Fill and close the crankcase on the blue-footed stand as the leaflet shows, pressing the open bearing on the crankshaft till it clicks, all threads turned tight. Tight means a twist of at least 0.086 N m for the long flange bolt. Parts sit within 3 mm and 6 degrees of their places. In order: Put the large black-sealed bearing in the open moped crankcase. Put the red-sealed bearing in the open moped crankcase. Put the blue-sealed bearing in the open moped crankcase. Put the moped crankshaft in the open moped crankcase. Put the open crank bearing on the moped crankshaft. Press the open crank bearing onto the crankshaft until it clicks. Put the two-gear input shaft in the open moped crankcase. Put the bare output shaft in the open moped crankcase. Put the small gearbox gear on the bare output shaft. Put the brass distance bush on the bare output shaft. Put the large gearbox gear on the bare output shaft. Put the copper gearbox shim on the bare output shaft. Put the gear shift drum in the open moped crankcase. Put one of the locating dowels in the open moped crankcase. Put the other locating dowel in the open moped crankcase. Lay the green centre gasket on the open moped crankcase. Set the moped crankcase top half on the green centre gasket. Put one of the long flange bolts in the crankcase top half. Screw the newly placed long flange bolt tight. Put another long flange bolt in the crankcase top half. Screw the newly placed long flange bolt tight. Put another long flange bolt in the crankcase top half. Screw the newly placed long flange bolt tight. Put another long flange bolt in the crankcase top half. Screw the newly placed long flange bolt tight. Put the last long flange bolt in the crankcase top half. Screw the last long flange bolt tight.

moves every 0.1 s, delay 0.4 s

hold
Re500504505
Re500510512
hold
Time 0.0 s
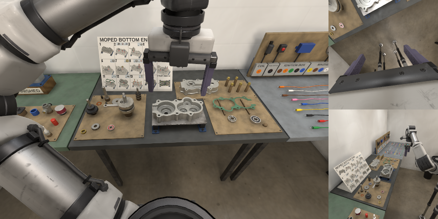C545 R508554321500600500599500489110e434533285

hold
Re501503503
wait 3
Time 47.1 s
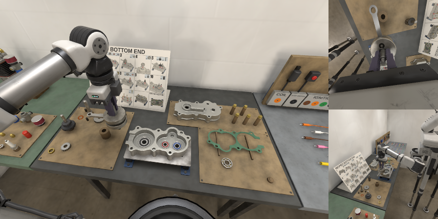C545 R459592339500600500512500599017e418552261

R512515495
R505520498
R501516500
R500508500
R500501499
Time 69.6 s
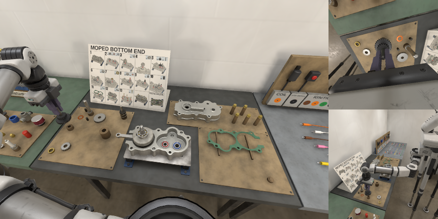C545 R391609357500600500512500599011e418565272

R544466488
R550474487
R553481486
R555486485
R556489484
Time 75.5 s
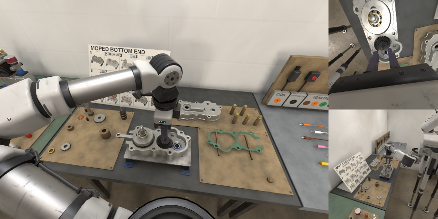C545 R501602329500600501512499599028e425546280

R449503528e492511487
R449505528
R449506528
R449506529
R449507529
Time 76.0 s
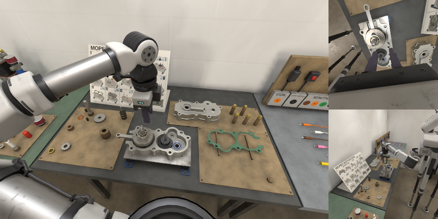C545 R485594339501600500512500599032e423547274

R449506529
R449506529
R449506529
R450506529
R450506530
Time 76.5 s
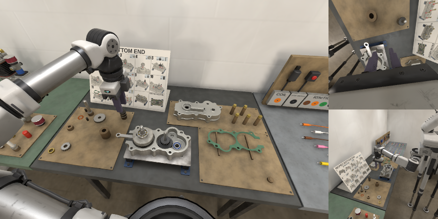C545 R458597353501600500512500599032e420553272

R449506530
R449506530
R450507529
R452509528
R462514523
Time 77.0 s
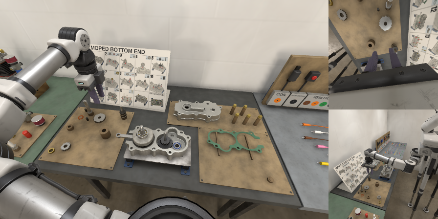C545 R432600367501600500512500599032e421557278

R474518516
R487517509
R495512504
R500506502
R501502501500500501500
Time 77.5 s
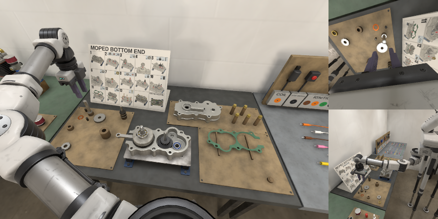C545 R409605379501600500512500599032e426561291

hold
R501500500
hold
hold
hold
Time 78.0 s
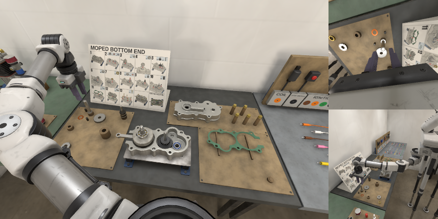C545 R406609381500600500512500599032e427563294

R500510499
R501521499
R501528499
R501527500
R500521499
R500513500
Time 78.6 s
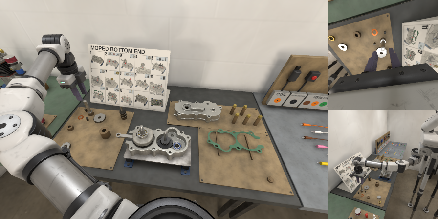C545 R407611381500600500512500599032e427564294

hold
hold
hold
R500500500500500500468
hold
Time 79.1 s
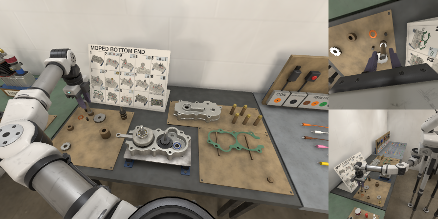C545 R407622380500600500512500599032e426569292

hold
hold
hold
hold
hold
hold
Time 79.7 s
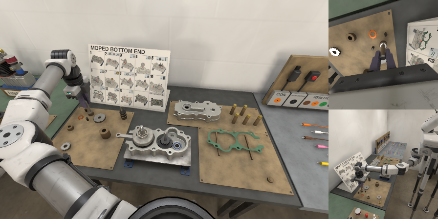C545 R407623380500600500512500599015e426570292

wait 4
R500491500
R500480500
R500470500
R502466499
R509460495
R518455491
R529457485
R537463481
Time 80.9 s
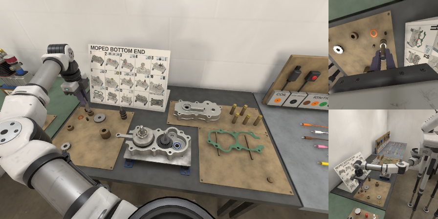C545 R407616380500600500512500599014e426566293

R542472478
R545477476
R548482475
R549485475
R550489475
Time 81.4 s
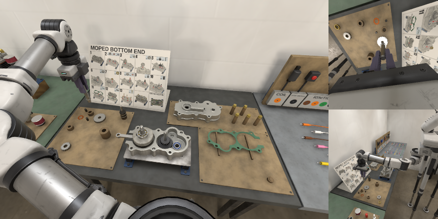C545 R418595375499600500512500599014e425556287

R550491474
R551492474
R550492474
R551492475
R551492475
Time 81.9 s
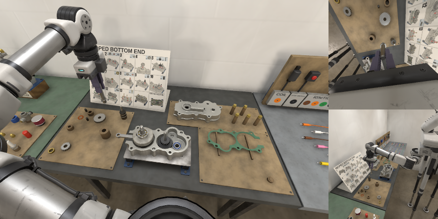C545 R442586363499600500512500599014e423549277

R551493475
R550494474
R551496474
R551498475e510484507
R551502475e509494516
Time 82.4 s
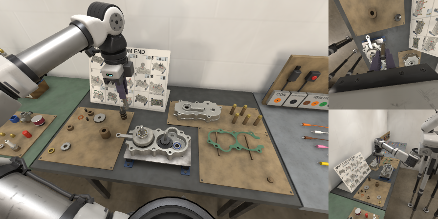C545 R468582350499600500512500599014e424544274

R550508475e508504524
R547517477e509505525
R541525479e508510526
R530534484e504521526
R519540490e501524521
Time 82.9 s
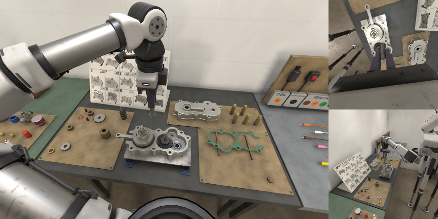C545 R494581337499600500512500599014e428538278

R509540496
R503533498
R501523499
R500513500
R500505501
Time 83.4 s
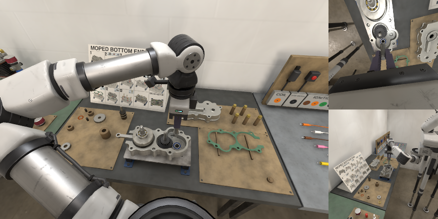C545 R512595328500600500512500599014e431546290

R500501500
hold
hold
hold
R500502500
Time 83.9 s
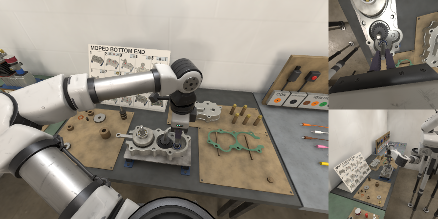C545 R513606328500600500512500599014e430550292

R501505499
R501507499
R501508500
R500509500
R500510500
R500509500
R500506500
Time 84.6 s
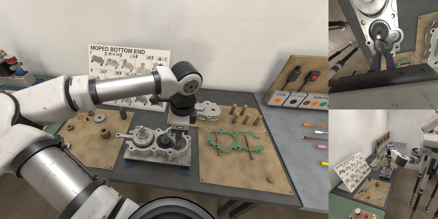C545 R513608328500600500512500599014e430551293

hold
hold
R500502500500500500515
hold
hold
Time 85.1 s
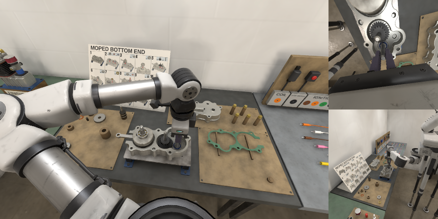C545 R513612328500600500512500599014e430552294

hold
hold
hold
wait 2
R499489500
R499477500500500500523
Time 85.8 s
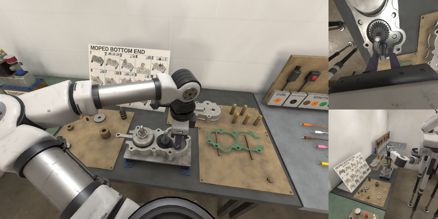C545 R513613328500600500512500599029e430553293

R498464501
R496458501
R488461501
R478469501
R465480502
R456489503
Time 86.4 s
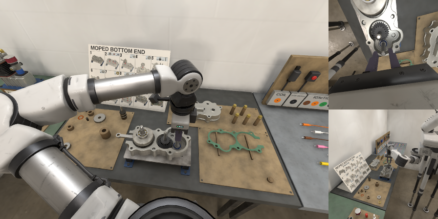C545 R513604328500600501512499599033e430549292

R449498504
R447505504e482510459
R446510503e486503455
R446512503e488508459
R446514503e491508462
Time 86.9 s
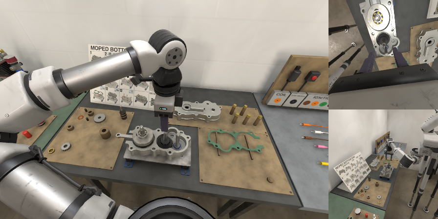C545 R500590328500600500512499599052e425549280

R447515504e495501464
R447514503e496503469
R447514503e495512475
R446515504e495517480
R446515504e497514483
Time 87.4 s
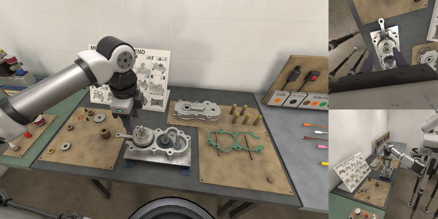C545 R472595330500600500512500599052e417554260

R447514504e498512487
R447514503
R447515504500500500500
R447515504
R448517504
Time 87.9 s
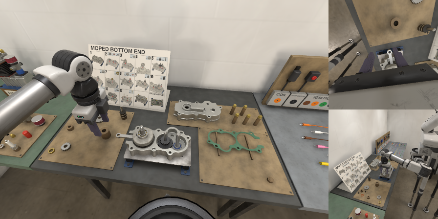C545 R444603331500600500512500599052e415559247

R449519503
R452525503
R457530503
R470533503
R483531502
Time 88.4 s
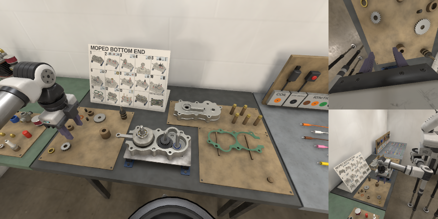C545 R416610332500600500512500599052e414565243

R493523501
R498514501
hold
hold
hold
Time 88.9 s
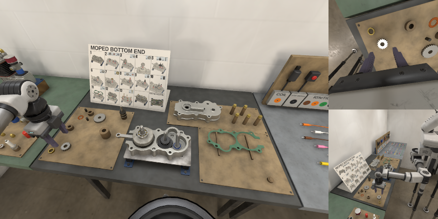C545 R398625333501600500512500599052e414573245

hold
hold
R499508500
R499516499
R499521499
R500519499
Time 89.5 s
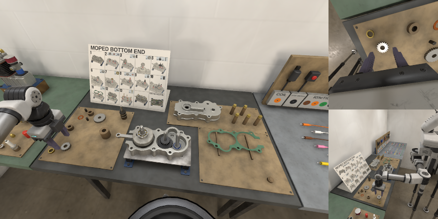C545 R397629333500600500512500599052e414575245

R500514499
R500509500
hold
hold
hold
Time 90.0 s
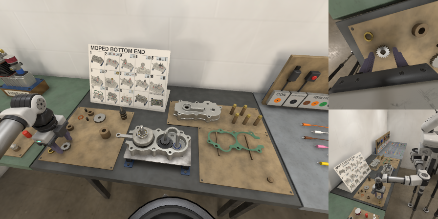C545 R397637333500600500512500599052e414578244

R500500500500500500460
R500500500500500500460
R500500500500500500460
hold
R500500500500500500460
R500500500500500500466
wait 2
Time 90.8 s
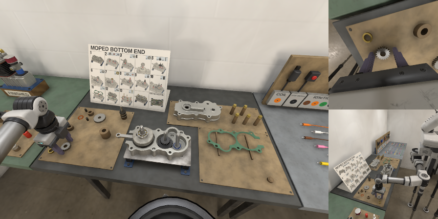C545 R397638333500600500512500599048e414579244

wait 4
R500488500
R502475500
R509461499
R518455499500501500500
R530456498
R540462498
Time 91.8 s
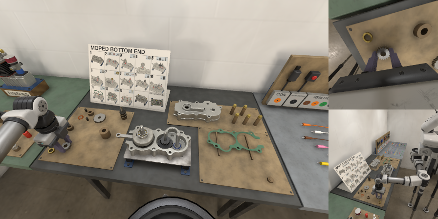C545 R397637333500600500512500599033e414579244

R547469497e501488498
R551474497500501499500e501491501
R553479497e501490502
R555482497
R556483497500501500500
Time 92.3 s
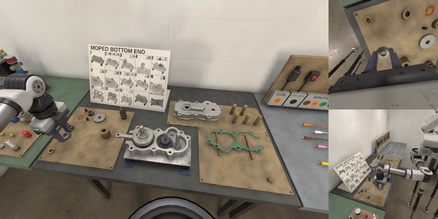C545 R408616332499600500513500599033e414568243

R556485497
R555484497499501499500
R555485497499501499500
R555485497
R555485497
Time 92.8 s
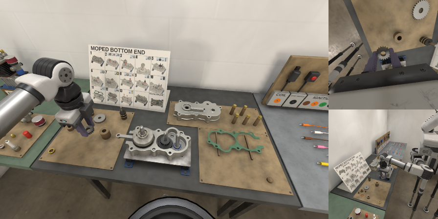C545 R436606331499600500514500599033e415563245

R555484497500501499500
R555484497
R556485497500501500500e514475531
R556487498500501500500
R556491498
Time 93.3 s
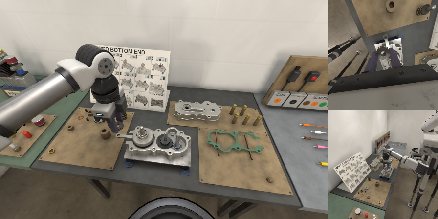C545 R464598330499600500515500599033e417554255

R555496497e517496546
R551505497500501499500e517503546
R545515498
R531524499e512506529
R517527499e504522524
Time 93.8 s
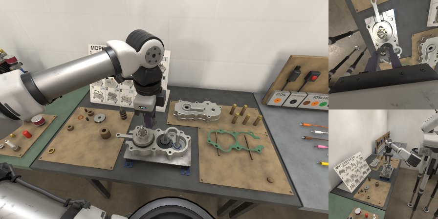C545 R493590329499600500517500598033e424542272

R507522499e499524516
R502514500500501500500
R500506499
hold
hold
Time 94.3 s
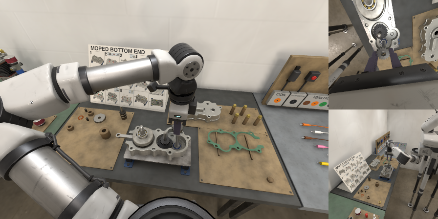C545 R512599328500600500518500598033e430546291

hold
hold
R500503500
R500506500
R500508500
R500509500
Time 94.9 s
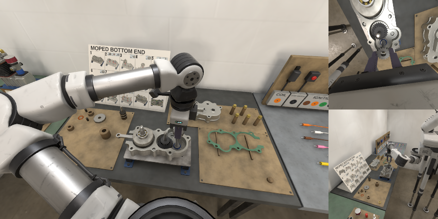C545 R513603328500600500519500598033e430550292

R500506500
hold
R500500500
hold
R500501500
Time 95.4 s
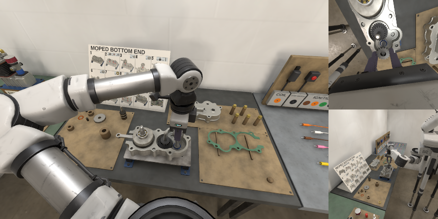C545 R513606328500600500519500598033e430551293

R500507500
R500516500
R500525500
R500530500
R500529500
R500524499
R500516499
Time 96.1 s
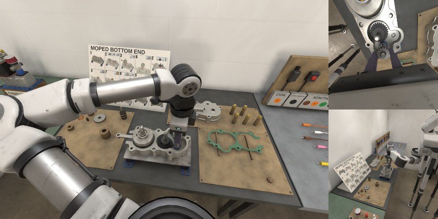C545 R513611328500600500519500598033e430553293

R500509500
hold
hold
R500502500500500500510
R500502500500500500507
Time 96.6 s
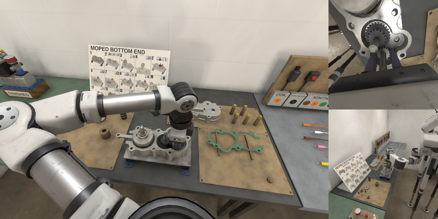C545 R513623328500600500519500598033e429558295

hold
hold
hold
hold
hold
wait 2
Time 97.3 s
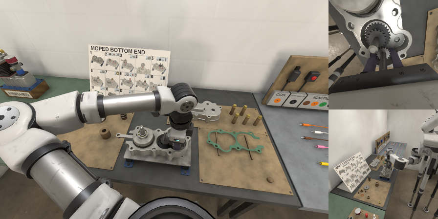C545 R513623328500600500519500598041e429559295

hold
R500487500
R500474501
R500460501
R499453501
R497450500500499500500
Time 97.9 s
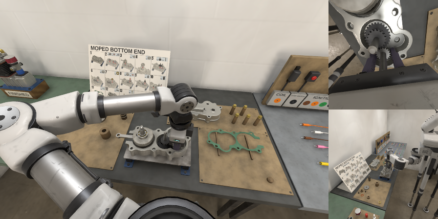C545 R513623328500600500519500598040e429559295

R494452500
R484461501
R472471501
R458484501
R449494501500499500500
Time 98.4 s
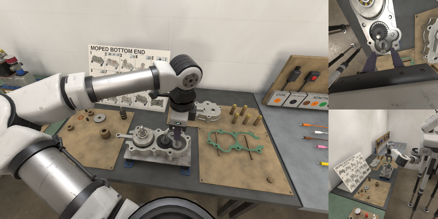C545 R512601328500600500518500598040e430550292

R444503501e479512453
R443508501e484505450
R443513501500499501500e487507453
R443515501e491503455
R443516501500499500500e494504459
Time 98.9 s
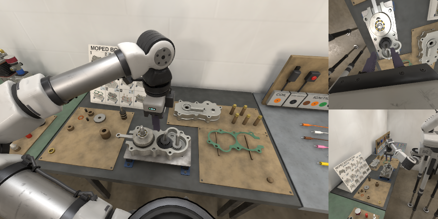C545 R493591328500600500517500598040e423551278

R444515501
R444516501500499500500
R444516502
R443515502500499501500
R443515501
